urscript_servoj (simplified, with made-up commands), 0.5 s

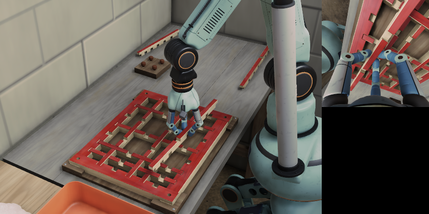R joints -48 1 131 -7 44 56, 190 243 87, -8 0 -100, 100 -6 -8, 16, tips 0 -18 147, 11 9 145, -12 9 145. Torso joints 166. Base. Camera -245 1161 889, 40 -71 -58, -87 -49 0
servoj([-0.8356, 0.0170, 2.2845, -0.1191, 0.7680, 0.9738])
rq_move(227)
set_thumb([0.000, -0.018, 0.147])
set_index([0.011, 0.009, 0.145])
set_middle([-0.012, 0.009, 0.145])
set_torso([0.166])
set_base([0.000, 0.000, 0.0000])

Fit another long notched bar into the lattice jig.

servoj([-0.8585, 0.0767, 2.2788, -0.1201, 0.7219, 0.9405])
rq_move(253)
set_thumb([0.000, -0.012, 0.144])
set_index([0.007, 0.004, 0.142])
set_middle([-0.008, 0.005, 0.142])
set_base([0.000, 0.000, 0.0001])
